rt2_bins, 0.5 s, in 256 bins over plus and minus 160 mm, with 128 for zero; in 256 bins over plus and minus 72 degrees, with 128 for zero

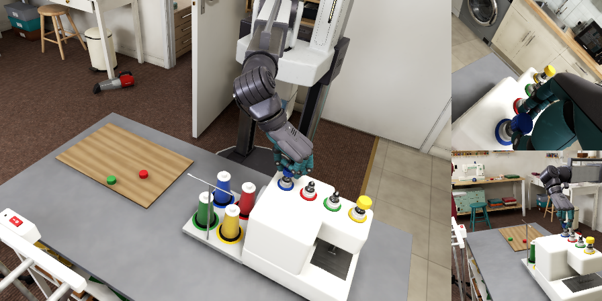R 640 368 275, 1 1 -100, -20 98 1, 25, tips 15 27 122, 24 66 123, 6 68 123, -9 31 78, -18 32 70. Base. Camera 1201 523 798, -65 -39 -65, -56 82 6

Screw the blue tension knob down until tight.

0 128 128 128 128 128 128 233 129 134 127 128 127 128 128 126 127 128 128 125 129 127 124 128 128 128
